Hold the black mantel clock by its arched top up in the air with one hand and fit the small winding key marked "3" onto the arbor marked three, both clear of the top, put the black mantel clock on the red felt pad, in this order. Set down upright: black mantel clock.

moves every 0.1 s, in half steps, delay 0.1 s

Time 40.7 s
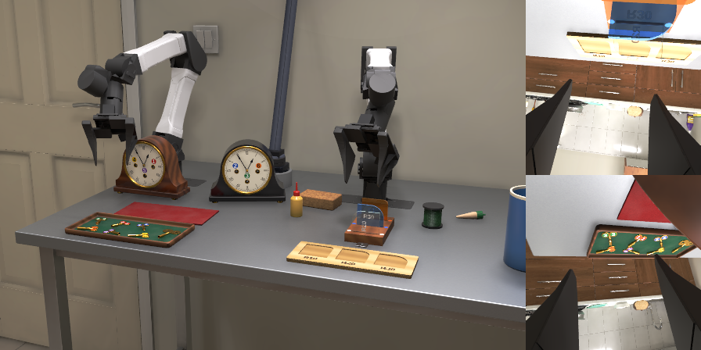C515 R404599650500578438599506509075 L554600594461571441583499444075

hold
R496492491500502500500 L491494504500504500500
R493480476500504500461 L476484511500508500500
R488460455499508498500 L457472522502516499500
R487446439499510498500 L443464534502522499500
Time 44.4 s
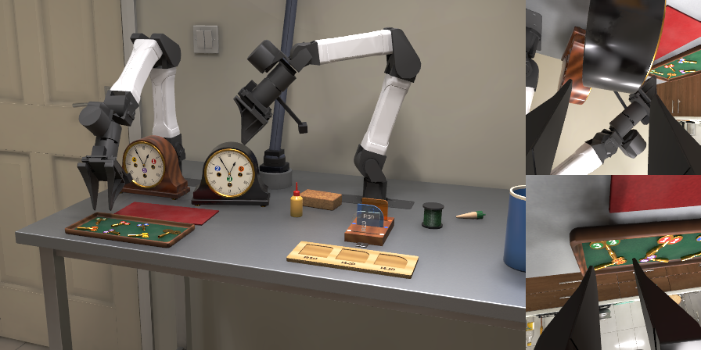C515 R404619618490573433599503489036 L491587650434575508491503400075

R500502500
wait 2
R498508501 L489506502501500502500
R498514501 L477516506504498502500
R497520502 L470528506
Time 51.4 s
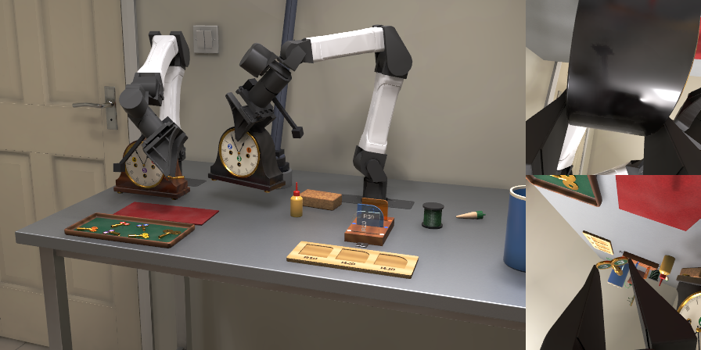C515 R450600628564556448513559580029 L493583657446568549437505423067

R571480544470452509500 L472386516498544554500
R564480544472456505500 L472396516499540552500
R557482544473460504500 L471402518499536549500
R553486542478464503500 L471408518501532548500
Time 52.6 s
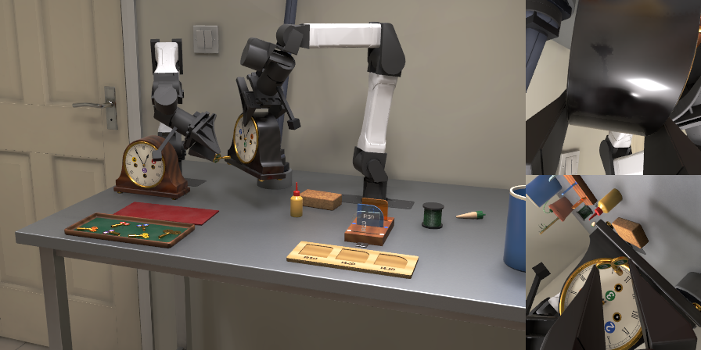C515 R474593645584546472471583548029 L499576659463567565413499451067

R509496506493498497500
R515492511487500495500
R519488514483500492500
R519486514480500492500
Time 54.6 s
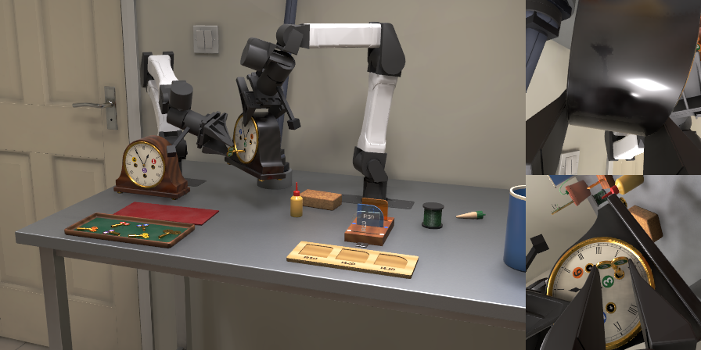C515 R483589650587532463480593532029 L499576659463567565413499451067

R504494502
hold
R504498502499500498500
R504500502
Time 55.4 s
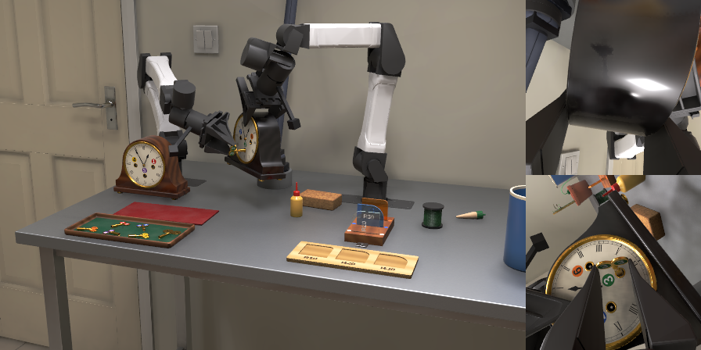C515 R484589651587531463481593532029 L499576659463567565413499451067

hold
R505500504
R509500506499498498500
R512500507
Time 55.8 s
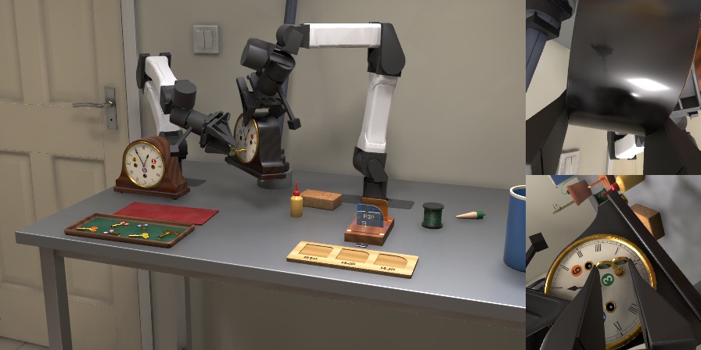C515 R485589651587531462481593532029 L499576659463567565413499451067

R513500508 L457422515
R512500511501496497500 L448420509505508550500
R512502514502492499500 L436416505501510558500
R514502517503490498500 L426412498495510564500
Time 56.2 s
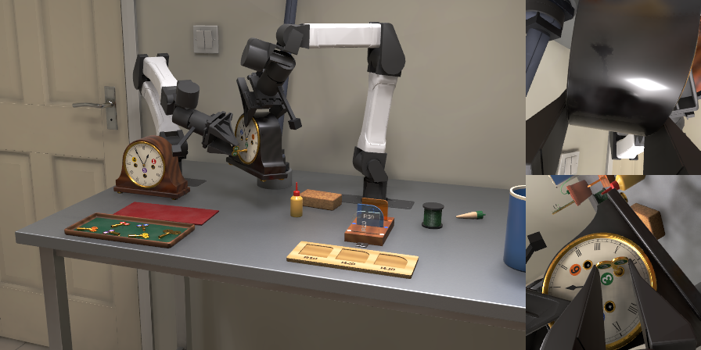C515 R486589652587530462481593532029 L500576659463567565413499451067

R516504520505488497500 L415406493493512571500
R520504525505484497500 L406402487489512576500
R521506527505482497500 L401396483487512579500
R522506529 L401394483485514581500
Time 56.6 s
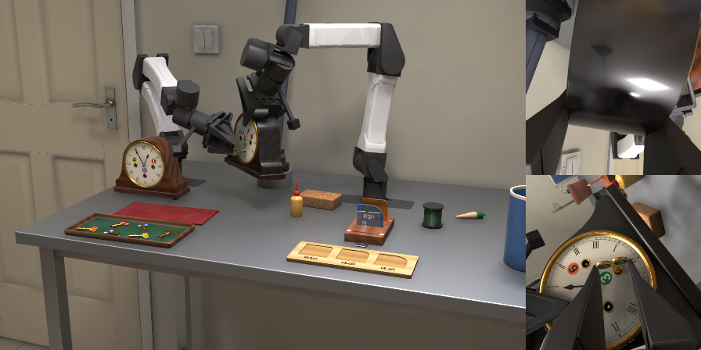C515 R486589652588530463481593531029 L499575659462566564413497451067

L401396483
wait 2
R517504522505486497500 L419402492493510568500
R512502514503490498500 L435412501500508556500
R506500508502496499500 L454420510506506544500
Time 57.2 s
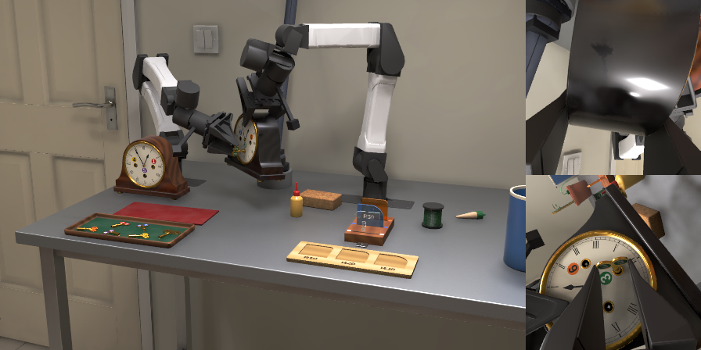C515 R486589652587530462481593532029 L499576659463567565412497452067

R501498502500500500500 L469424519510504536500
R499498498 L470424520512504535500
hold
hold
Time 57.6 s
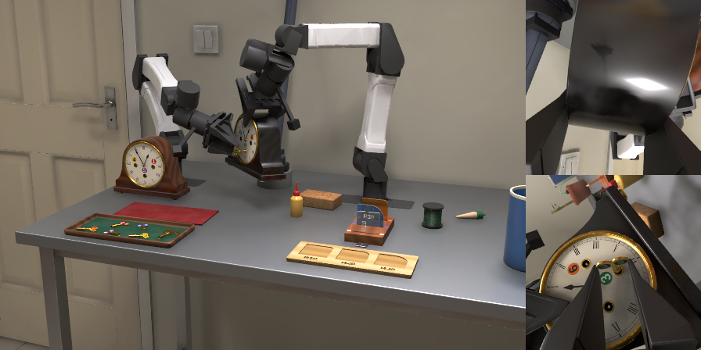C515 R486589652587531462481593532029 L500576659464567565412500452067

hold
R506498505499496498500 L448418509503508551500
R511500512501492497500 L432410500499510562500
R512500514502492496500 L426408498495510567500
R512500514503490498500 L425406496
R507500510502494499500 L439414503498510557500
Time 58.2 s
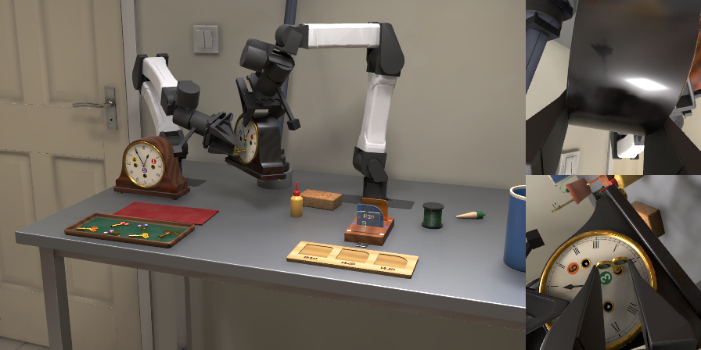C515 R486589652588530463481593532029 L499576659463566565413499452067

R503500505500496500510 L454420510504508548500
R502500503500498500500 L455422512504508545500
L455422512
hold
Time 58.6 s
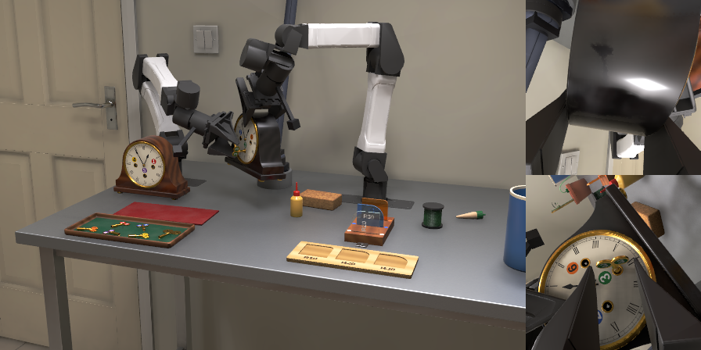C515 R486589652588531463481593532039 L499576659463567565412499452067

R501498502 L456422513
R485498493
R468496481500500500500
R445492462500510500500
R432490450502518499500 L455422512506506544500
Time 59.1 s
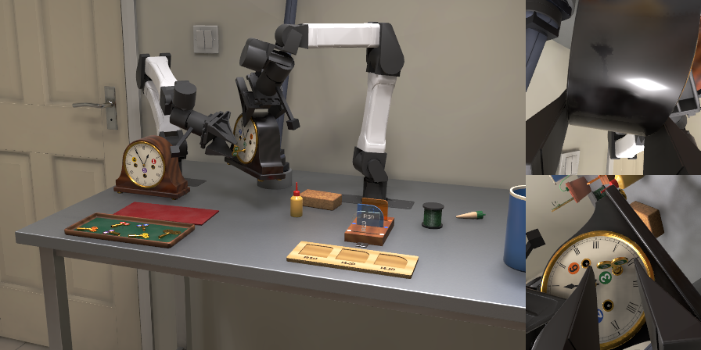C515 R482589650587531462481593532039 L499576659463567565412499452067

R417492438503528501500 L446426503507500542500
R409494434506534501500 L433430490505494540500
R404496435506538501500 L416432473504488538500
R401498440507540500500 L403434457504484538500
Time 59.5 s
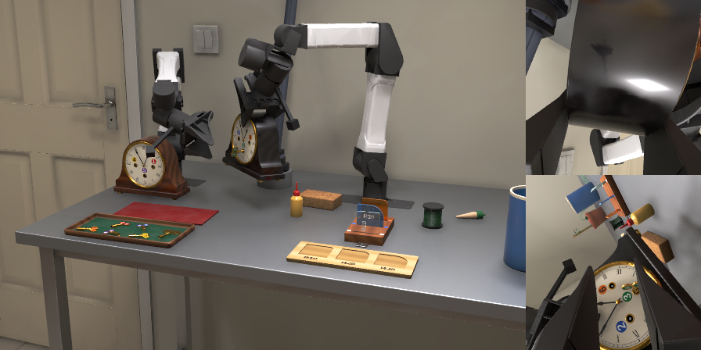C515 R466588638578532447488592538039 L496576656461567563415501447067

R398500446507540500500 L389436445503478537500
R394500451506540498500 L382436438500474536500
R390502456504540499500 L375432438500474536500
R387502463506540498500 L368426442499476537500
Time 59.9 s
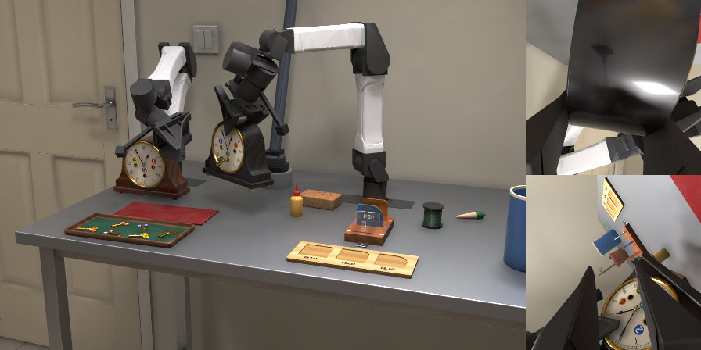C515 R446588628562535430499590544039 L483580644452569554428504430067

R390500471506538498500 L360416458498476540500
R396500479504534499500 L354408471498478543500
R406500487503530498500 L357398479497480546500
R418502493503526498500 L362392486496484547500
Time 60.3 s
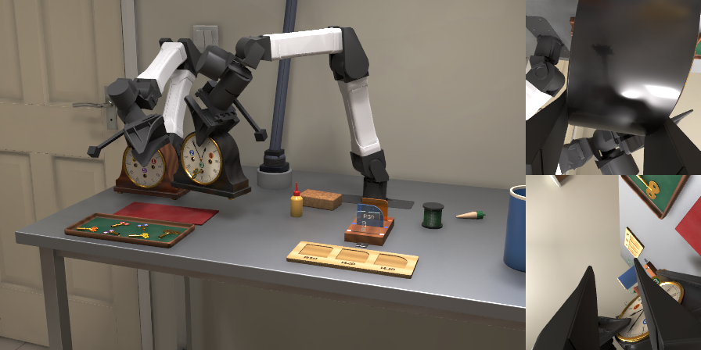C515 R425589623544538418511588546039 L464583635444572541446506416067

R427500496502522499500 L371386492495486549500
R437500500502520499500 L377380494495488549500
R450500501502516499500 L389374494493490551500
R462498502502512499500 L396370493492492552500
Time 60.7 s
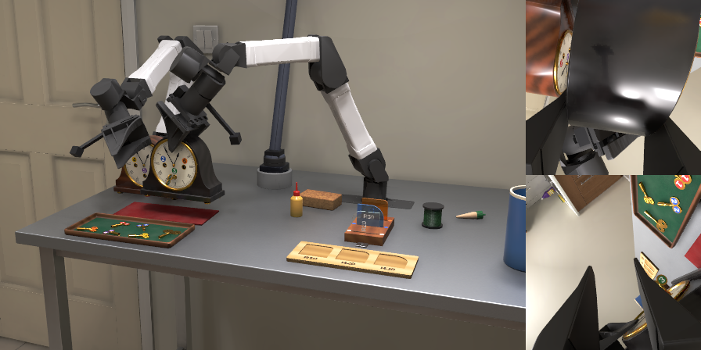C515 R412590623532539414519587546039 L448586632439573532459506409067

R476496500 L411372493492496552500
L425374496492500552500
L438370499
R497500499
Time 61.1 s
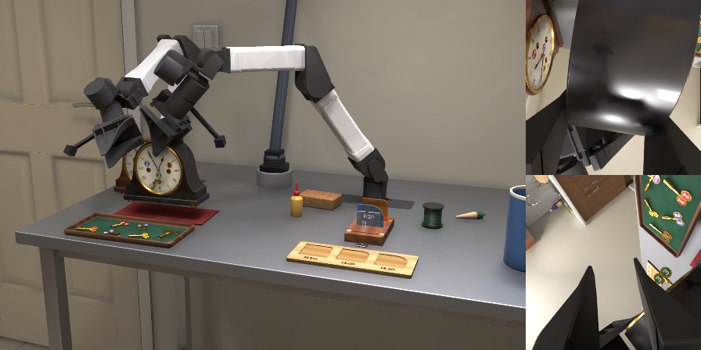C515 R408590623529539413520587546039 L441588630438573528465506406067

hold
hold
L445368501494506555500
L443384502497508553500
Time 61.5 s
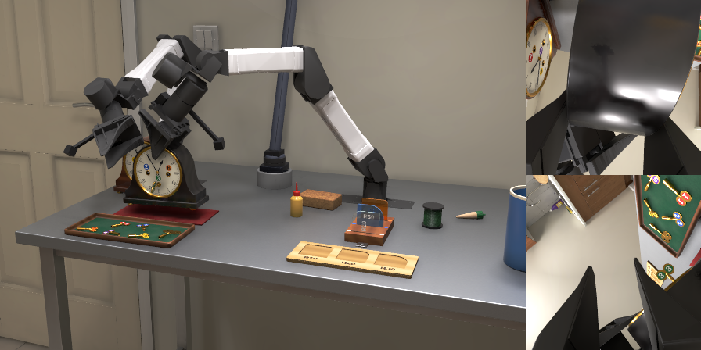C515 R408590623529540413520586546039 L441589630438574528466506406067

L443392505
L448388502496508551500
L451388499494506548500
L454394497493506543500
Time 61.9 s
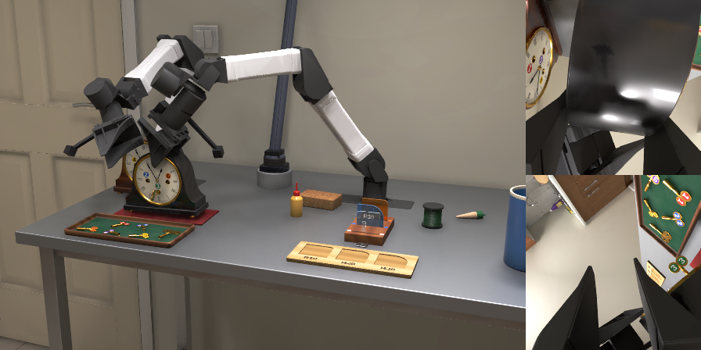C515 R408590623529540413520586546039 L440594631439573530465509407067

L462410494495504535500
L471428496496504529500
L478450496497502524500
L486472497499502516500
L492492496500500507500
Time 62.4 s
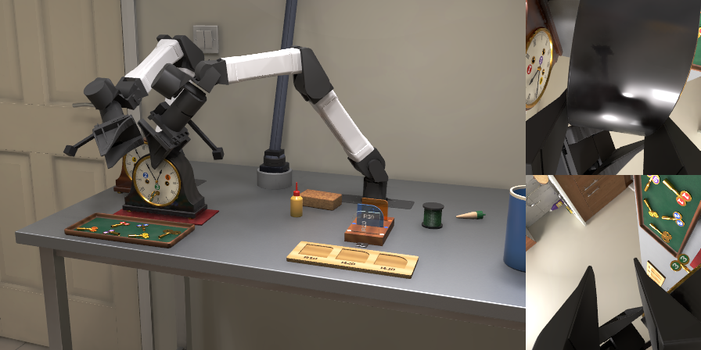C515 R408590623529540413520586546039 L440595631438573530465509407067

L498508497500500500500
L499510496
hold
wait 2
L501504497500500500510
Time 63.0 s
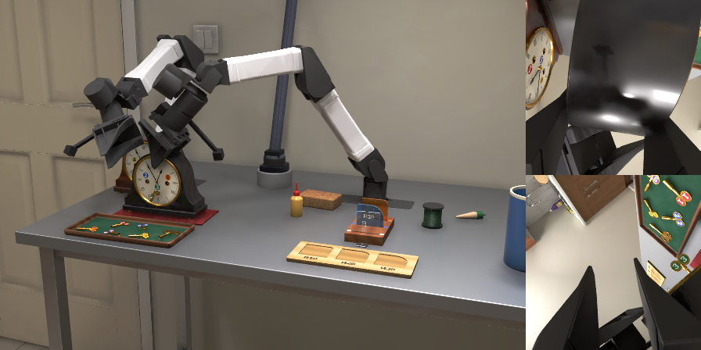C515 R408590623529540413520586546039 L440595631438573530464509407067

L500500500
L502500499
L502498496
L509488496
L517474493
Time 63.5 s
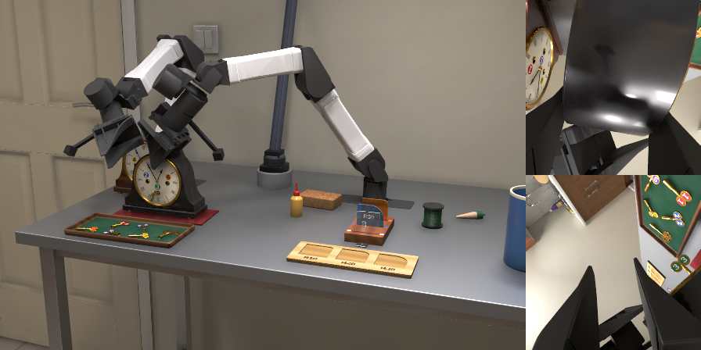C515 R408590623529540413520586546039 L441595631438573530464509407075

L528456491
L537446487
L548444484
L552450481
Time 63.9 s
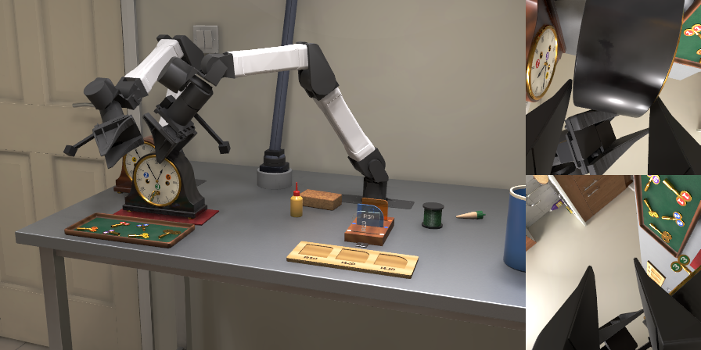C515 R408590623529540413520586546039 L447589629439573530465509407075

L555462482
L554474483
L549480486
L543482488
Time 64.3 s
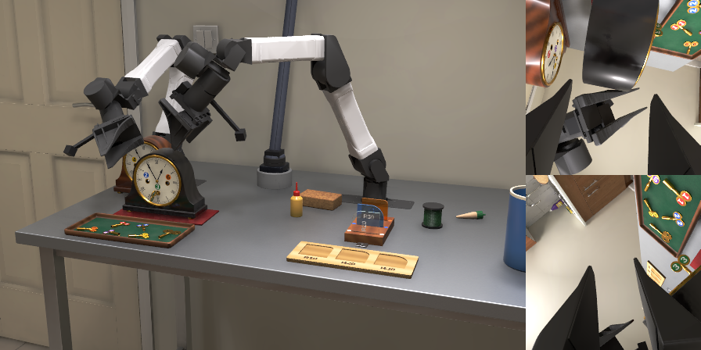C515 R408590623529540413520586546039 L456582625438573530465508407075

L527488494
hold
L504496499
hold
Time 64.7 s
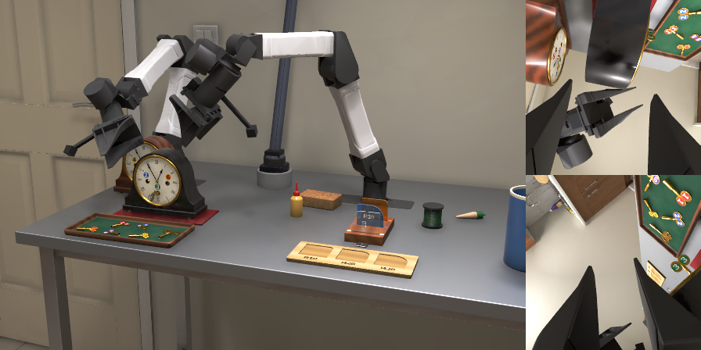C515 R408590623529540413520586546039 L461580624438573530465508407075

hold
hold
hold
hold
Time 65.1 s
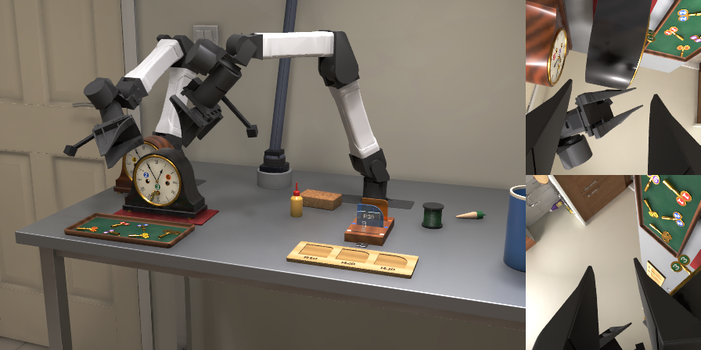C515 R408590623529540413520586546039 L461581624439573530465509407075

hold
hold
hold
hold
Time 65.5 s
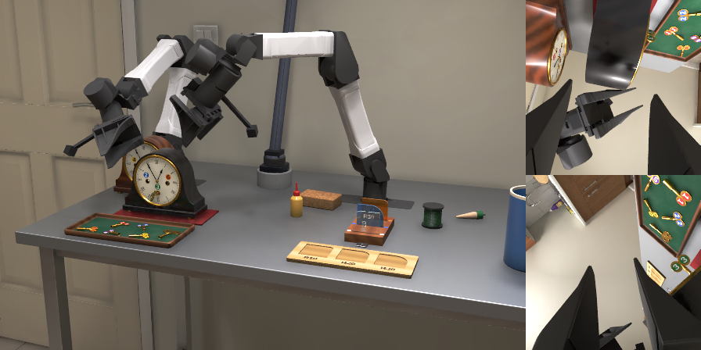C515 R408590623529540413520586546039 L461581624439573530465509407075

done
